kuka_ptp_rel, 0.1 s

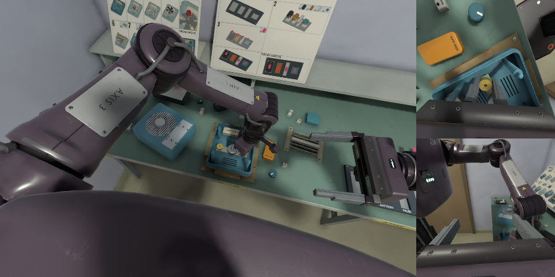R joints -44 68 43 132 -54 54 -139, 310 -168 362, -4 98 -21, 100 5 5, 110. L joints 90 -8 -128 71 -53 11 -131, 463 -53 49, 0 0 -100, -83 56 0, 25. Torso joints 808. Base. Camera 119 13 702, 49 12 -86, 24 -97 0

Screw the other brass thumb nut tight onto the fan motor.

L: PTP_REL {A1 0.13, A2 -0.07, A3 -0.19, A4 0.12, A5 0.20, A6 0.08, A7 -0.93}
L: GRIP(38.2)
